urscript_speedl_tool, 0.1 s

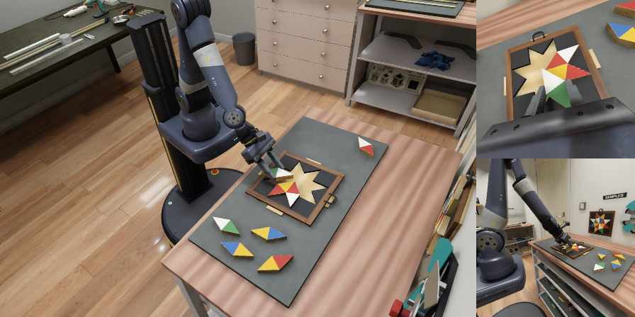R 46 774 733, 53 74 -41, -62 1 -79, 40. Base. Camera 845, -7 69 72, 99 10 0

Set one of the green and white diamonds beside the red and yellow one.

speedl(in_tool([-0.006, 0.003, 0.022, 0.00, 0.00, 0.00]), a=5)
rq_move(186)
set_base([0.000, 0.000, 0.00])
